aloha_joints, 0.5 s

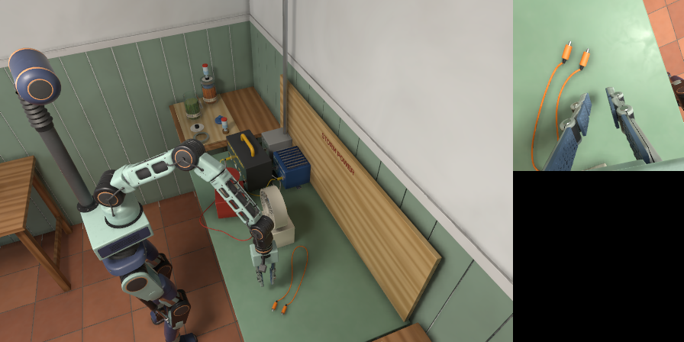R joints 32 58 -26 82 22 42 48, 399 -471 881, -5 -13 -99, -94 35 0, 29. Torso joints 435. Base. Camera 40 -1100 2149, 35 64 -69, 85 -53 -5
[0.561, 1.014, -0.450, 1.425, 0.378, 0.727, 0.843, 0.21, 0.435, 0.000, 0.000, 0.000]

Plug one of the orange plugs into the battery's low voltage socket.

[0.623, 1.209, -0.590, 1.083, 0.460, 0.962, 1.282, 0.21, 0.436, 0.000, 0.000, 0.000]
